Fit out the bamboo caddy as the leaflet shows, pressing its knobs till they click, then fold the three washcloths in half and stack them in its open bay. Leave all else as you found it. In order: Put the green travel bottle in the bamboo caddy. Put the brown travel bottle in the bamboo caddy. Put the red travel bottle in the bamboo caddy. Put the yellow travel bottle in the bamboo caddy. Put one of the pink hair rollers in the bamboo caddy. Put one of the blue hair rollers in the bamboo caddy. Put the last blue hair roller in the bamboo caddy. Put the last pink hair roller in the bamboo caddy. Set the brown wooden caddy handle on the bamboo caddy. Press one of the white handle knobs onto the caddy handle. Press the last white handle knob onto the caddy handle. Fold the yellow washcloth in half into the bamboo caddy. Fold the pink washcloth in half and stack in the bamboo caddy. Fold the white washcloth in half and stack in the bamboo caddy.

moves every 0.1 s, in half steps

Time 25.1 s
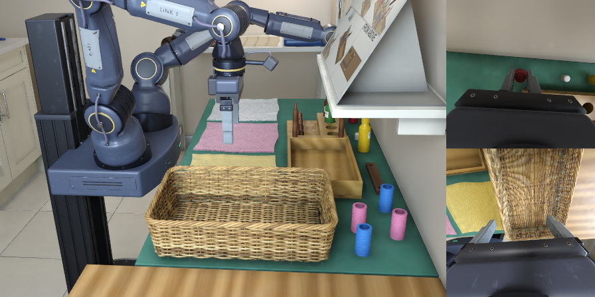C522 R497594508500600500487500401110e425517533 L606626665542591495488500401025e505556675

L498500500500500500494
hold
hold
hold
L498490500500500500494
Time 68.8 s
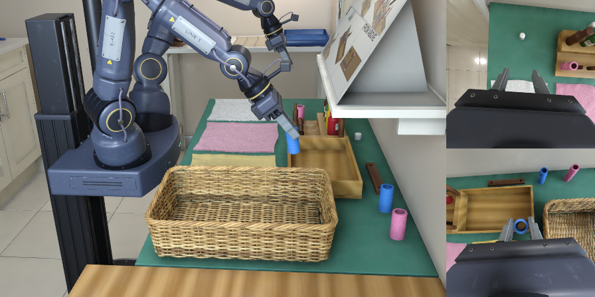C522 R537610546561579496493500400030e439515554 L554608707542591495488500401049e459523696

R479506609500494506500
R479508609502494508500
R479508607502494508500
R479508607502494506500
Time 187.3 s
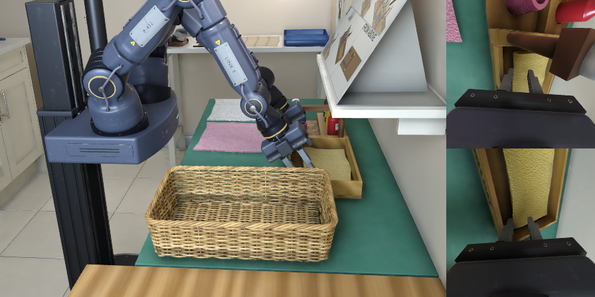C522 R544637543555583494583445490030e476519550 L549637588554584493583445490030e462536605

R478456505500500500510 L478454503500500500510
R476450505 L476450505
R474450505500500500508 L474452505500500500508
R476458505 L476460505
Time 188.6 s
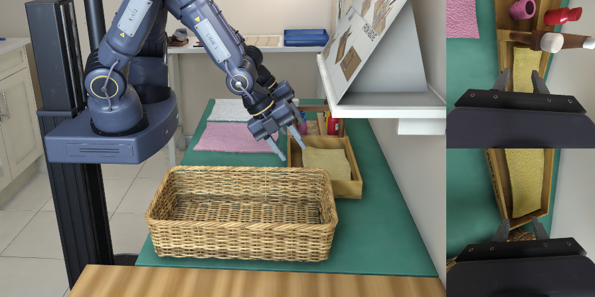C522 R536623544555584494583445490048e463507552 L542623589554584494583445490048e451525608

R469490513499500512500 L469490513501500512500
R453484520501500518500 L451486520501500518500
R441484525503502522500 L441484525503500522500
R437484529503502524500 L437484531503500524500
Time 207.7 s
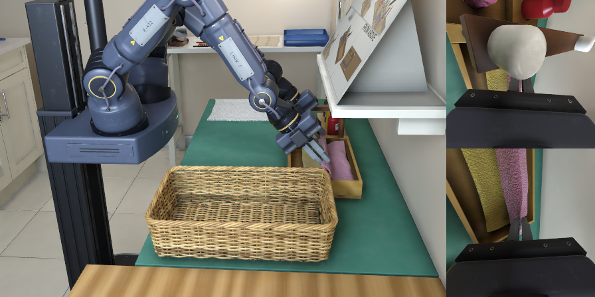C522 R555630541565575492575434491005e476518551 L561629586565576492575434491005e463537605

R472528505502502506500e506510492 L470530505502500506500
R472528505502500506500e508512494 L472530505502500506500
R474528503500500506500e510512498 L476528505500500506500
R476526505500500506500 L478524505500500506500
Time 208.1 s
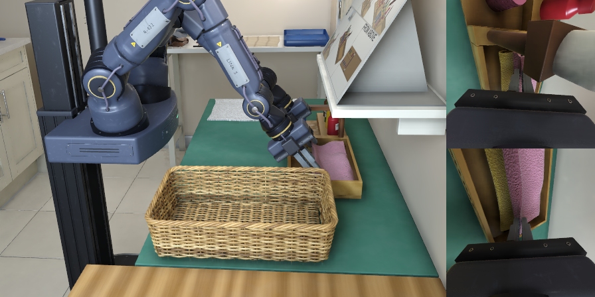C522 R550636542562578492578438491005e477520549 L556636587562578492578438490005e462537604

R480524505500500506500 L480524505500500506500
R486518503500500504500 L484518503500500506500
R490512502500500504500 L488512503
R492504502 L494506504
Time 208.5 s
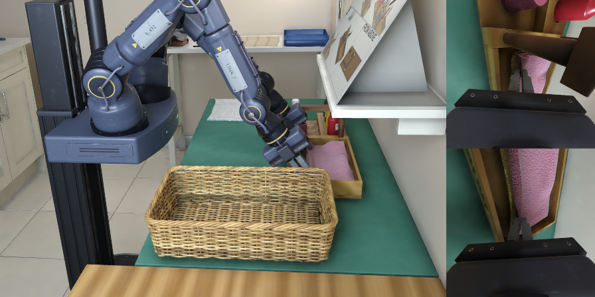C522 R547640542559580492580441490005e479522549 L552640587559580492580441490005e463538604

R496502502
L498500502
hold
R498498502
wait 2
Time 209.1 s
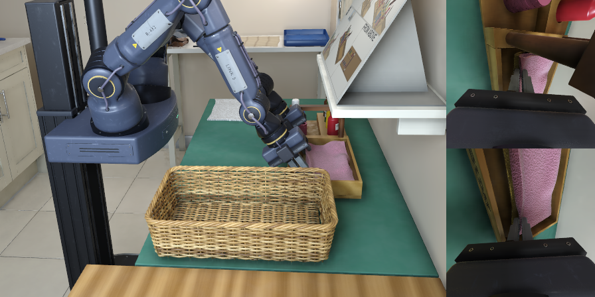C522 R546641542559581492580441490005e479522549 L552641587559581492580441490005e463538604

R502492502500500498500 L502492502500500498500
R508484500498500496500 L508484500500500496500
R512474501498500492500 L514476501498500492500
R518468501498500490500 L518470499498500490500
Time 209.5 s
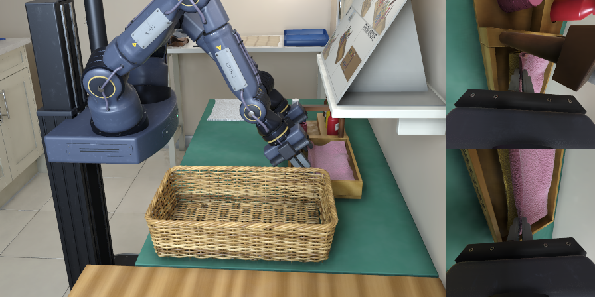C522 R548638542561579492578438491005e478521549 L554638587561579492578438490005e462538604

R522464499498500490500 L522464499498500490500
R528462497498500490500 L526462499498500490500
R532460497498500490500 L530460499498500490500
R532460499499500488500 L532460497498500490500
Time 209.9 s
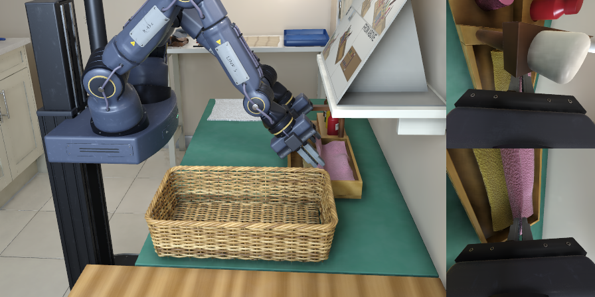C522 R554630541567574491574433491005e476519550 L560630586567574491573433491005e461537604

R532460499499500488500 L532460497498500490500
R532460497500500490500 L534462500499500488500
R534460498500500490500 L534462500500500490500
R532462497498500490500 L532464497500500490500
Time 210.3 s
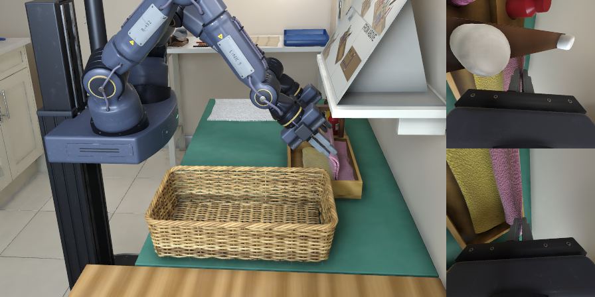C522 R561622540572569491568427492005e474517549 L567623586572569491568428491005e462537604

R530464499498500492500 L530464499498500492500
R530464499498500494500 L530464499498500494500
R528466499498500494500 L528466499498500494500
R526470499 L526472499
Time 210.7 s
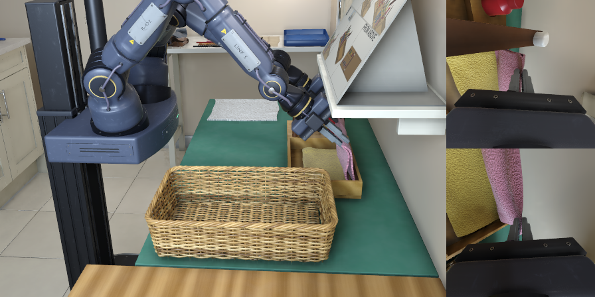C522 R568615540575565490565424492005e474516550 L574615585575565490565424492005e463537605

R522478499 L522478499500500496500
R520484499500500498500 L520482499
R514490499 L514490499
R508494500 L508494502
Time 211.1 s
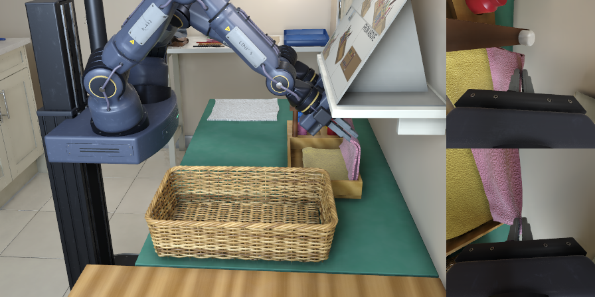C522 R573612539576564490564423492005e474517551 L579612584576564491564423492005e465538605

R504494502 L504496502
hold
hold
R500498502
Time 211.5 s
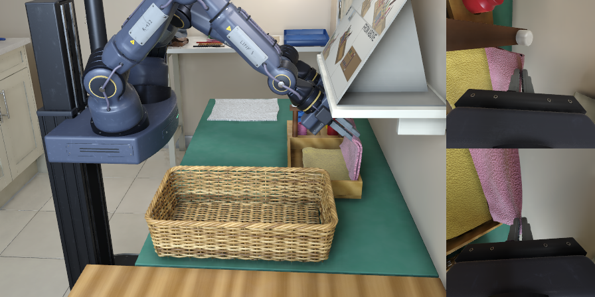C522 R573612539576564490564423492005e475517551 L579612584576564490564423492005e466539605

hold
hold
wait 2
R498492502498500496500 L500492502498500496500
R498486502498500490500 L500486502498498492500
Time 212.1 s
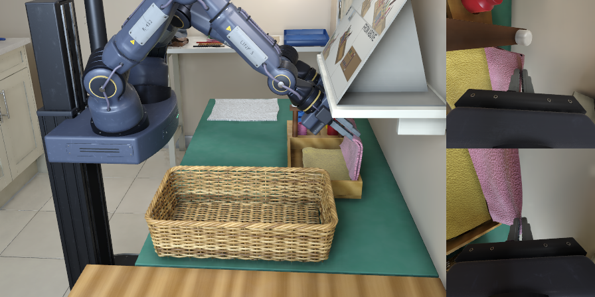C522 R574611539577563490562422493005e475517551 L580611584577563490562422492005e466539605

R500480502499500484500 L502480504499498486500
R504478502499500480500 L504478502497500480500
R508480502499500480500 L508480500497500478500
R514484501497500480500e507514482 L514482501497500480500
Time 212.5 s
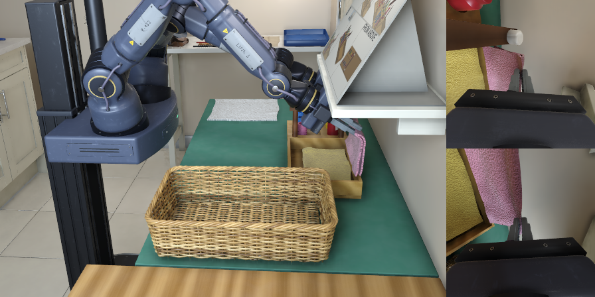C522 R575607539585551490551414494005e474517549 L581607584585551490551414494005e462541602

R520490499497500484500e513518485 L520488499499500484500
R524494499499500488500e516520493 L526492499499500488500
R526498499500500492500 L526500499498500492500
R524500499 L524504501
